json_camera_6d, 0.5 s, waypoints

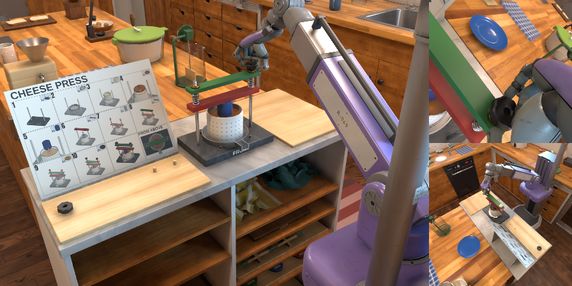R 112 -224 1309, 5 87 50, -80 -27 54, 21, tips 16 20 105, 16 77 105, 6 35 85, -8 31 77, -18 32 69. Camera 698, -3 -86 -50
{"arm": {"position": [0.112, -0.224, 1.309], "rotation": [-0.602, 0.423, -0.678, -0.797, -0.269, 0.540], "gripper": 0.021, "thumb": [0.016, 0.020, 0.105], "index": [0.016, 0.077, 0.105], "middle": [0.006, 0.035, 0.085], "ring": [-0.008, 0.031, 0.077], "little": [-0.018, 0.032, 0.069]}}

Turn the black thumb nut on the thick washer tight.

{"arm": {"position": [0.113, -0.226, 1.311], "rotation": [-0.263, 0.489, -0.832, -0.964, -0.102, 0.245], "gripper": 0.002, "thumb": [0.017, 0.027, 0.103], "index": [0.018, 0.069, 0.104], "middle": [0.006, 0.035, 0.084], "ring": [-0.009, 0.031, 0.076], "little": [-0.017, 0.032, 0.068]}}
